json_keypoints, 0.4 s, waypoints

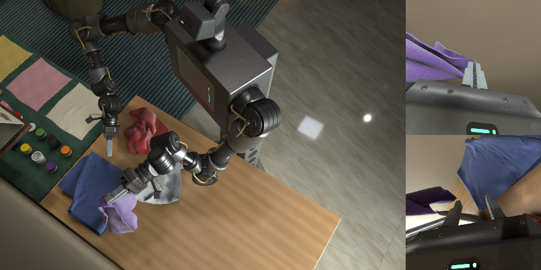R 496 -164 979, 53 57 -63, -13 -68 -72, 55. L 589 149 1272, 98 0 -17, 17 0 98, 4. Base. Camera 548 658 2482, -25 -38 -89, -81 59 -3
{"right": {"points": [433.1, -231.8, 1055.1, 501.0, -138.0, 1005.9, 491.3, -189.1, 952.1]}, "left": {"points": [470.9, 148.9, 1292.8, 591.2, 148.6, 1283.9, 587.0, 148.7, 1259.9]}, "base": [0.0, 0.0, 0.000]}

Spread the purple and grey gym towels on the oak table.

{"right": {"points": [444.6, -215.7, 1046.8, 495.8, -107.4, 1008.8, 506.2, -157.2, 954.2]}, "left": {"points": [470.7, 148.8, 1293.1, 591.2, 148.5, 1285.1, 586.6, 148.6, 1259.4]}, "base": [-0.1, 0.0, 0.000]}
